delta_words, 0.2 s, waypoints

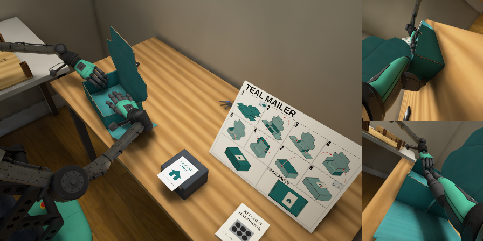R -255 836 809, -36 88 32, -40 -45 80, 28, tips 50 106 74, 26 143 96, 4 153 102, -17 142 101, -40 123 85. L -369 824 996, 56 83 6, -57 33 75, 10, tips 13 -43 122, 21 -67 124, 5 -68 123, -13 -70 121, -27 -77 108. Base. Camera 848, 0 73 69, 100 0 0

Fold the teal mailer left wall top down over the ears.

R left 1 down 9 tipleft 1 open 1t501499500i500500500m500500500r499503496l500499501 L right 1 down 17 away 2 tipright 1 close 10t504484494i499504499m500499501r500503499l500503501 B500500500
